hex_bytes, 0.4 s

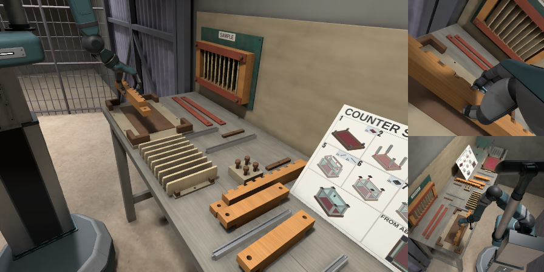R -319 344 1000, -3 100 5, 85 -1 53, 25, tips 16 27 124, 21 68 125, 5 67 125. Base. Camera 482, 2 49 87, 100 -3 0

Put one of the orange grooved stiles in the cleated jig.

7C566A8D6800800800E4A800800800800800800800800800800800800
